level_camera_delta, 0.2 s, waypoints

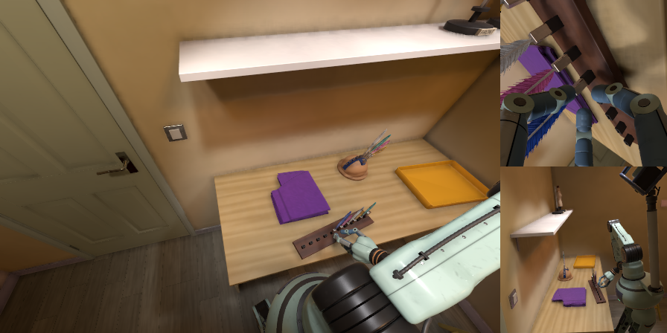R 377 770 282, -32 65 69, -67 35 -65, 20, tips 0 -18 146, 16 9 147, -16 10 146. Base. Camera 834, 0 76 65, 100 0 0

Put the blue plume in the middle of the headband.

R499504505500500500499t500500500i499500500m501499500 B500500500
